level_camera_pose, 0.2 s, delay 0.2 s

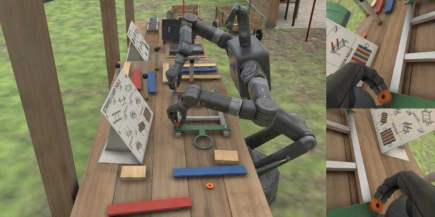R 60 850 1694, 0 100 0, -65 0 -76, 20, tips 15 28 124, 23 64 125, 6 63 125, -10 43 56, -22 42 51. L 63 848 1313, 0 100 0, 64 0 -77, 21, tips 15 -29 124, 23 -65 125, 6 -64 125, -10 -43 56, -22 -42 51. Base. Camera 1717, -1 51 86, 100 1 0
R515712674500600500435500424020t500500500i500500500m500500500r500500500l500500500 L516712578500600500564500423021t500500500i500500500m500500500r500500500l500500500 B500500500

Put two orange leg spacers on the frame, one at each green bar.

R515715673500600500435500424005t501508498i499495499m500496499r500499500l501500500 L516714578500600500564500423006t500491498i499504499m500504498l501500501
